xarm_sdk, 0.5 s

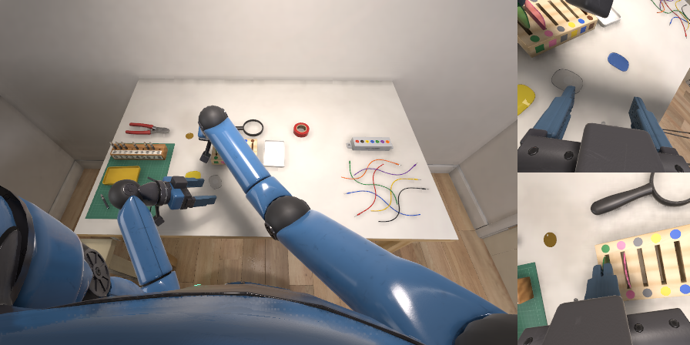R 604 245 877, 40 21 -89, 12 -98 -18, 2. L 408 228 872, 46 -66 -60, -70 -68 22, 76. Camera 98 11 1538, 52 8 -85, 16 -99 0
right.set_servo_cartesian([603.8, 244.5, 877.4, -168.7, -24.4, 2.5])
right.set_gripper_position(15)
left.set_servo_cartesian([407.5, 228.0, 871.7, 160.2, -50.5, -30.2])
left.set_gripper_position(685)

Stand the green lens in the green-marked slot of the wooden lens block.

right.set_servo_cartesian([603.9, 244.8, 865.5, -168.7, -24.4, 2.5])
right.set_gripper_position(0)
